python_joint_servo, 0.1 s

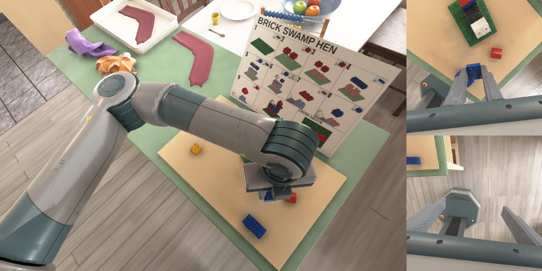R joints 113 37 -85 123 -64 96 -92, 449 -142 1127, 0 0 -100, 0 -100 0, 128. L joints 88 39 -84 105 -91 94 -55, 596 191 952, 0 0 -100, 86 -52 0, 31. Torso joints 679. Camera 444 119 1532, 17 47 -86, 81 -56 -15
right.servo_j([1.973, 0.651, -1.476, 2.139, -1.119, 1.676, -1.614])
right.gripper.move(0.128)
left.servo_j([1.537, 0.683, -1.470, 1.831, -1.580, 1.649, -0.966])
left.gripper.move(0.031)
torso.move(0.679)

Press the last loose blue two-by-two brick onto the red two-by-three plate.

left.servo_j([1.568, 0.725, -1.455, 1.714, -1.556, 1.687, -0.981])
left.gripper.move(0.000)
